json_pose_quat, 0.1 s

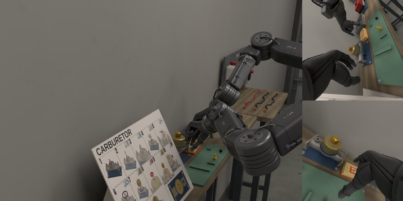R 529 -83 101, -1 0 -100, 98 -21 -1, 59, tips 12 -10 103, 13 87 105, 5 37 62, -8 33 56, -18 33 50. L 497 129 128, 44 13 -89, -52 84 -14, 26, tips 12 -20 104, 20 -59 105, 5 -59 105, -8 -34 55, -18 -33 50. Base. Camera 95 1419 661, 39 -88 -27, -91 -42 5
{"right": {"position": [0.529, -0.083, 0.101], "rotation": [0.002, -0.778, -0.628, 0.002], "gripper": 0.059, "thumb": [0.012, -0.010, 0.103], "index": [0.013, 0.087, 0.105], "middle": [0.005, 0.037, 0.062], "ring": [-0.008, 0.033, 0.056], "little": [-0.018, 0.033, 0.050]}, "left": {"position": [0.497, 0.129, 0.128], "rotation": [0.233, -0.282, 0.931, -0.003], "gripper": 0.026, "thumb": [0.012, -0.020, 0.104], "index": [0.020, -0.059, 0.105], "middle": [0.005, -0.059, 0.105], "ring": [-0.008, -0.034, 0.055], "little": [-0.018, -0.033, 0.050]}, "base": [0.000, 0.000, 0.000]}

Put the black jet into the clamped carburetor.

{"right": {"position": [0.506, -0.111, 0.086], "rotation": [0.002, -0.705, -0.709, 0.002], "index": [0.013, 0.089, 0.103]}, "left": {"rotation": [0.233, -0.282, 0.931, -0.002], "thumb": [0.013, -0.020, 0.104], "index": [0.020, -0.058, 0.106], "ring": [-0.009, -0.034, 0.056], "little": [-0.018, -0.033, 0.049]}}
